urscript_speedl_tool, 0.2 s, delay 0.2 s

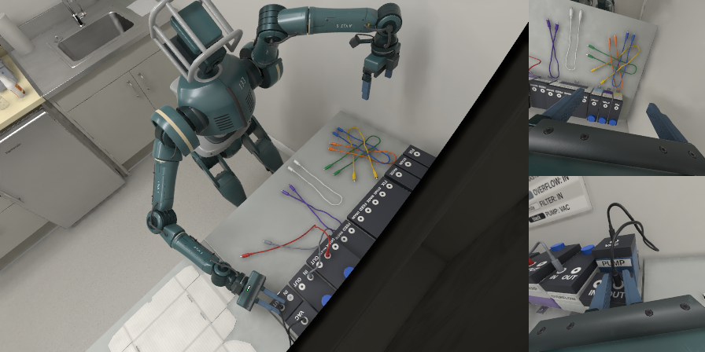R -134 959 149, 87 19 -46, -46 0 -89, 21. L 238 666 741, 0 100 0, 72 0 70, 110. Base. Camera 1039, -16 82 54, 98 19 0

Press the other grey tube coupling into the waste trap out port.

speedl(in_tool([0.046, -0.001, -0.077, 0.00, 0.03, 0.00]), a=5) # right
rq_move(210) # right
speedl(in_tool([0.000, 0.000, 0.000, 0.00, 0.00, 0.00]), a=5) # left
rq_move(0) # left
set_base([0.000, 0.000, 0.00])
